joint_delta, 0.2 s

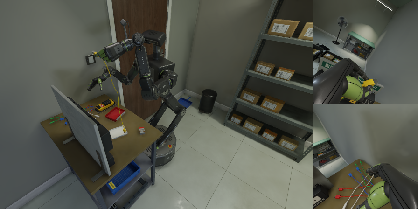R joints 15 31 -3 129 24 -79 82, 511 -230 206, 50 59 -63, 76 -65 -1, 96, tips 15 -12 123, 21 106 124, 4 106 125, -13 107 122, -28 104 102. L joints 97 30 -24 99 49 -104 101, 523 175 632, 57 -71 -40, -78 -63 1, 4, tips 17 -34 124, 15 -61 125, 7 -45 63, -10 -43 56, -22 -42 51. Torso joints 421. Base. Camera 728 1006 909, -47 -65 -60, -82 57 3

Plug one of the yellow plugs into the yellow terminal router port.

Rt500500500i500500500r500500500l500500500 L500501500500500501500496t501490497i502511497r500500500l500500500 B500500500
